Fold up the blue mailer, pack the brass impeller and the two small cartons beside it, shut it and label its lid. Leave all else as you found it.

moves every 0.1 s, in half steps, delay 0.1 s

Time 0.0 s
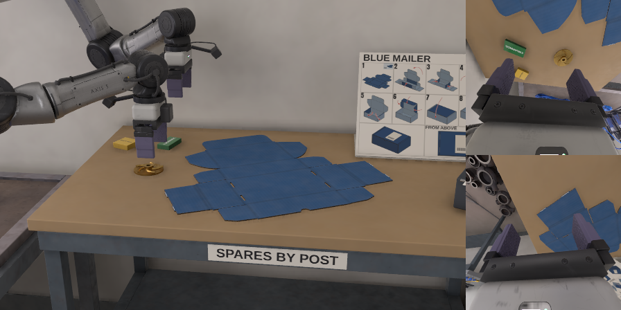C521 R453617573500600500516500599094e380580536 L463605651500600500484500401094e406587703

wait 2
R500502500e499492502 L500502500e497492501
Re496482503 Le494482503
Re494474506 Le491474504
Re494472506 Le489470503
Re494468508 Le489466503
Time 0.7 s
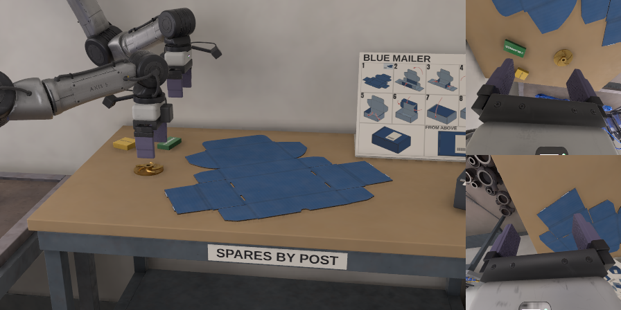C521 R453618573500600500516500599094e380577537 L463605651500600500484500401094e405584703

Re495468509 Le489466503
Re496470507 L500500500e490468502
R500500500e497474505 Le493472501
R500498500e497480505 L500498500e495478502
R500498500e498488504 Le497488501
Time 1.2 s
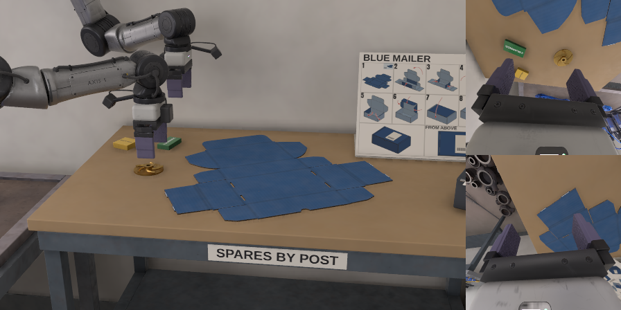C521 R453618573500600500516500599094e379569538 L463605651500600500484500401094e403576704

hold
hold
hold
R478500495500496500460 L479500489500494500460
R450500487500490500460 L455504478500488500460
R414502479500482500460 L422510463500484500460
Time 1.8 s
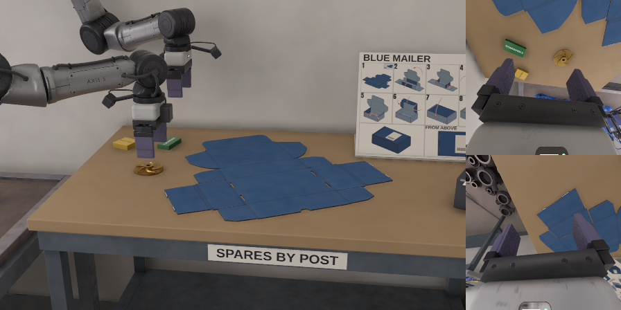C521 R452617573500600500515500599094e377568538 L462605650500600500486500401094e402575704

R396502474500476500500 L404512454500478500500
R385502473500474500500 L396512449500476500460
R383502472499476502460 L394512448500474500460
R385502473499476502460 L395512451500474500460
R385502473502474501460 L395514451500474500460
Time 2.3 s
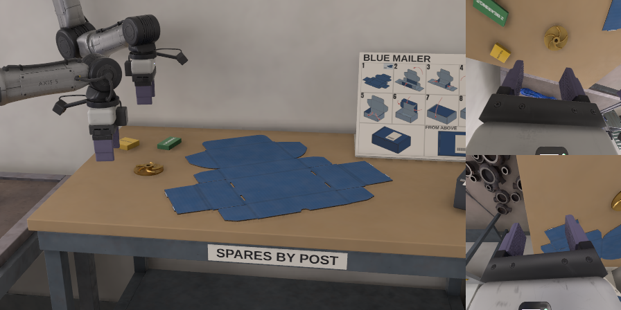C521 R426618566500600500495500600066e356563524 L438608639500600500505500400060e384579697

R385502473502474501460 L396514449500476500460
R387500474500476500460 L399512451499476502460
R409500479500480500461 L417510461499480502467
R433500485500486500500 L440506473500486500500e456496486
R468500492500492500500 L470502484e480498494
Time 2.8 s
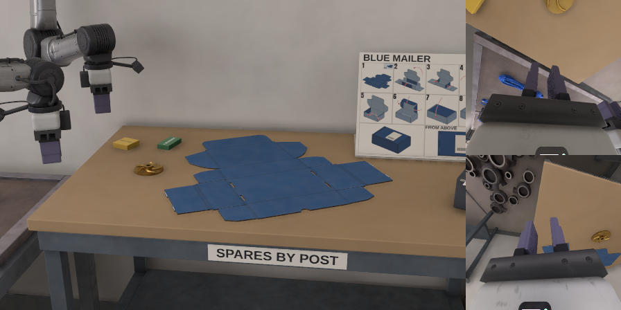C521 R397618560500600500474500597021e336549510 L413611626500600500526500403015e362580689

R489500499 L491500495500498500500e496498500
hold
hold
hold
B503500504
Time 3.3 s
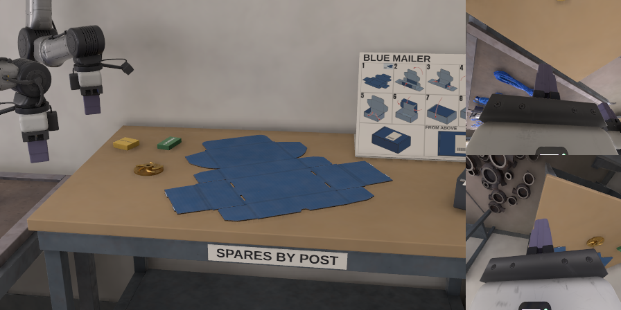C521 R393618559501600500471500596000e334546508 L409612624500600500529500404000e360579688

B507500511
B514500520
R504500500 B520500529
B526499537
B531498545
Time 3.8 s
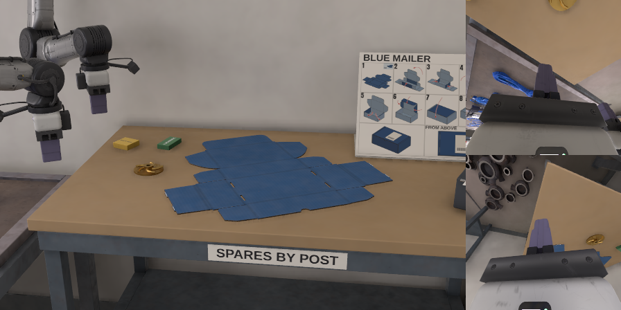C521 R402618560500600500466500594000e345546507 L414612627500600500534500406000e362579688

B537497552
L502500501 B542495559
B548493565
B553490570
B557486575
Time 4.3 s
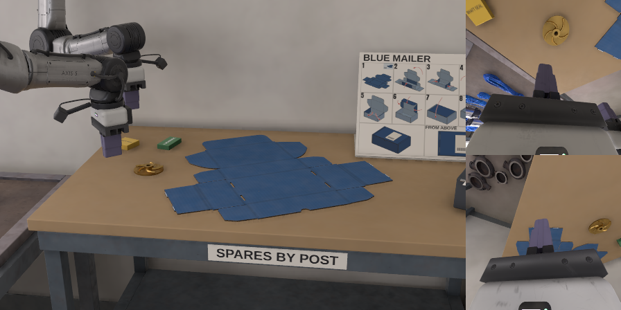C521 R435618567500600500448500586000e390547504 L434612635500600500551500414000e372579685

B559482579
B562477583
B563472585
B563468587
B561464587
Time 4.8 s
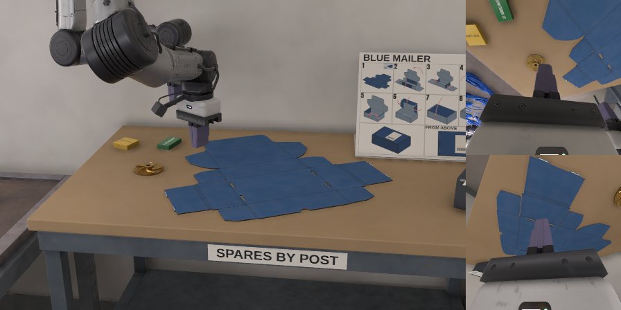C521 R484618582500600500426500568000e459547508 L464612646500600500574500432000e389579677

B559460587
B556457586
B551455584
B546454582
B541455578
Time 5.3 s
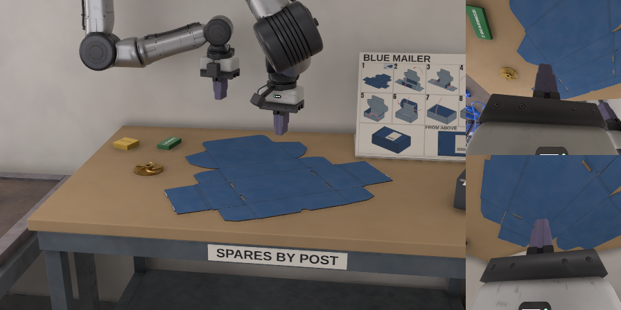C521 R531618602501600500409500542000e529547524 L492612657500600500591500458000e412579663

B535456573
B529458568
B524461563
B520464556
B516468549
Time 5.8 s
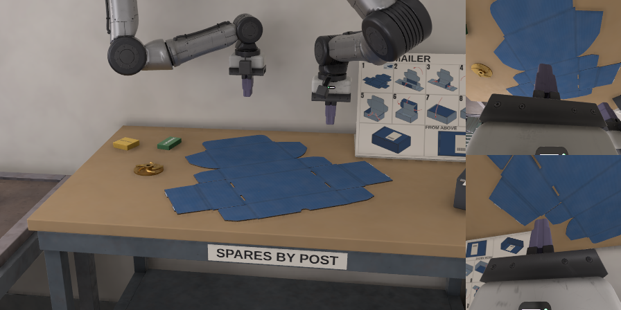C521 R562618620500600500401500517000e580547545 L510612663500600500599500483000e431579649

B512474541
B509479534
B506486526
B502494517
B500499508
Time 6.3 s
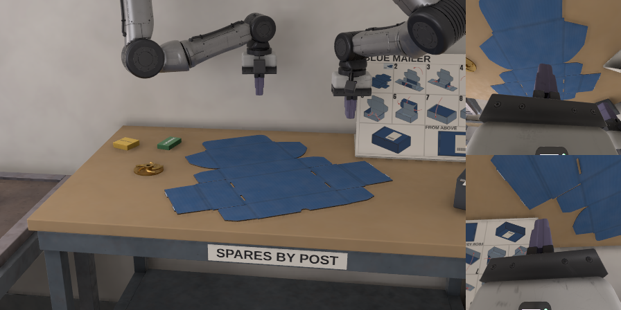C521 R575618631500600500400500503000e603547559 L517612666500600500600500497000e441579640

hold
hold
hold
hold
hold
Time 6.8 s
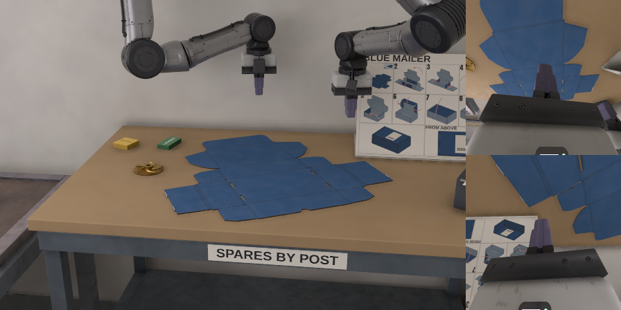C521 R574618632500600500400500501000e604547560 L517612667500600500600500498000e441579640

hold
hold
hold
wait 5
R504508480500496500500 L492506476500498500500
R509520457500490500500 L483512446500496500500
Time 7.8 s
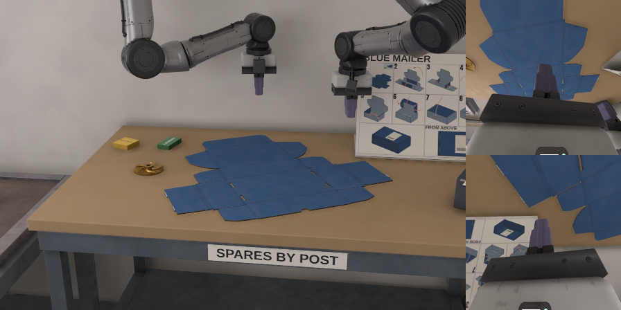C521 R574618632500600500400500501000e604547560 L516612667500600500600500498000e441579640

R516532427500484500500 L474522407500492500500
R519540413500480500500 L468528386500490500500
R524544404500478500500 L464530375500488500500e446476422
R523546401500478500500 L463530374500488500500e448472427
R522544403500478500500 L463528377500490500500e452468432
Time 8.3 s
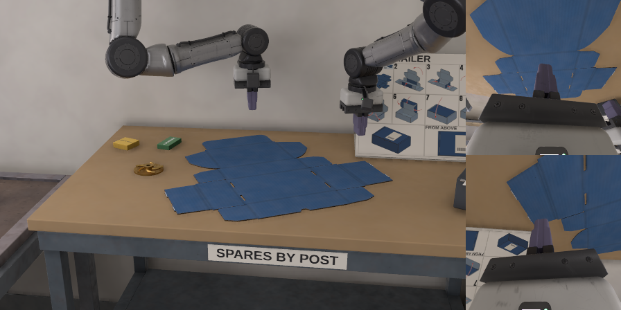C521 R579626614500600500401500487000e608536552 L510617644500600500600500505000e431576624

R521544405499480502500 L464530375500490500500e456466434
R519554417499482502500 L463530374500488500500e461464437
R516560436500486500500 L463530374500488500500e466464441
R506554463500492500500 L463528377498490499500e471462444
R501542485 L463528377498490499500e477462449
